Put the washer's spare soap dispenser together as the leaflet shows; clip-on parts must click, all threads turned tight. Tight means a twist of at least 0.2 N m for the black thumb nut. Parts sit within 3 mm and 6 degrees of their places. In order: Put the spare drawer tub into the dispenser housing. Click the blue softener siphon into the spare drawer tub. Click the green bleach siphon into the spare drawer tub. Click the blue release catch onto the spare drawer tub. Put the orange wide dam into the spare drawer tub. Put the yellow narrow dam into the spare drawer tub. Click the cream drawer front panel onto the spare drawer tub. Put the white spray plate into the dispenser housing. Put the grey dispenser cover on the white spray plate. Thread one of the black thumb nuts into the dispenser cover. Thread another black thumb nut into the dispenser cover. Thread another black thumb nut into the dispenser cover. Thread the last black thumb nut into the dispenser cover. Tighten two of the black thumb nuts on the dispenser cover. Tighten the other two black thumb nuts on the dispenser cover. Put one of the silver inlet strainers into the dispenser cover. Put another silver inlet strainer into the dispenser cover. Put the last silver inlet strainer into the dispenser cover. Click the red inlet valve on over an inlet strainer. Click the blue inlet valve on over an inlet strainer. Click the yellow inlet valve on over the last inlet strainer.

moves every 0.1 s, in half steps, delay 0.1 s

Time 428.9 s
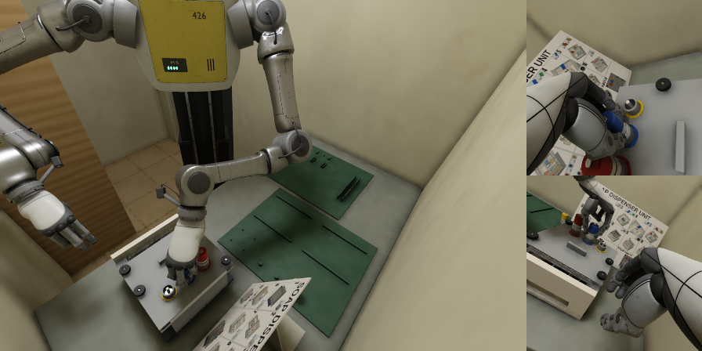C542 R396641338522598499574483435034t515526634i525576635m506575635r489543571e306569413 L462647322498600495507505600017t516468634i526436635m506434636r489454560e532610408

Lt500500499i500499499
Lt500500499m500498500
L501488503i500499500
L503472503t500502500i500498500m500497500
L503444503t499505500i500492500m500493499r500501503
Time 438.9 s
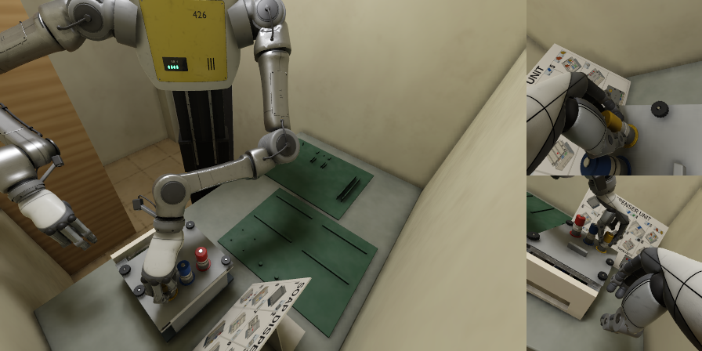C542 R396640339522598499574483435034t515526634i525576635m506575635r489543571e306569413 L453648312503600492507508599016t516466634i525435635m505433635r489454560e521606400

L502512501t504463483
L502504501t504463483
L502496501t504463483
L501488503t505463483i496518493
L501488503t505463483
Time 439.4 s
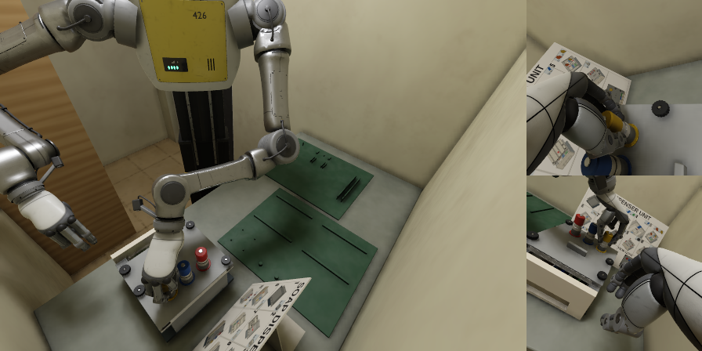C542 R396641338522598499574483435034t515526634i525576635m506575635r489543571e306569413 L454647312503600493506507600017t516466634i527435635m507432636r489454560e521607400

Lt505463483
Lt505462483
Lt505462483
L501490503500500500500t503471489i497514495m499516493
L501492503t501490497i499505499m500506498
L502496501t500501500i500499500m500499500
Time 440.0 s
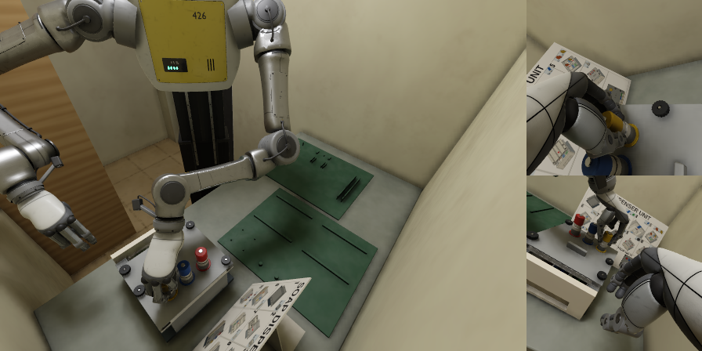C542 R396641338522598499574483435034t515526634i525576635m506575635r489543571e306569413 L454647312504600493506507600017t516466634i527434635m507432636r489454560e521607400

hold
L501496503
L501490503t500499500i500499500m500499500
L501476503t500501499i500497499m500497499
L503446503t499505499i499493499m500493499r500501503
